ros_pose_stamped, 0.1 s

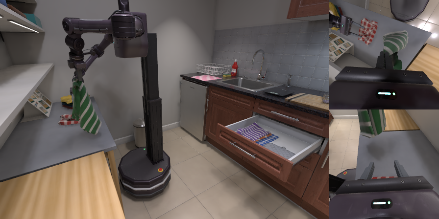R 448 -113 961, 16 82 -55, 99 -11 12, 59. L 413 153 1173, 6 -37 -93, -20 90 -38, 2. Base. Camera 445 1198 1356, -46 -80 -39, -86 50 -2
right_pose: {position: {x: 0.4481, y: -0.1135, z: 0.9607}, orientation: {x: -0.638, y: -0.607, z: -0.387, w: 0.273}}
right_gripper: {position: 0.0586}
left_pose: {position: {x: 0.4128, y: 0.1532, z: 1.1735}, orientation: {x: -0.107, y: 0.976, z: -0.192, w: 0.010}}
left_gripper: {position: 0.0022}
base: {forward: 0.0000, left: 0.0000, turn_left: 0.000}

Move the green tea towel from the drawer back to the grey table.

right_pose: {position: {x: 0.4434, y: -0.0976, z: 0.9606}, orientation: {x: -0.640, y: -0.592, z: -0.393, w: 0.293}}
left_pose: {position: {x: 0.4145, y: 0.1591, z: 1.1729}, orientation: {x: -0.059, y: 0.980, z: -0.188, w: 0.026}}
left_gripper: {position: 0.0042}
base: {forward: 0.0001, left: 0.0000, turn_left: 0.000}
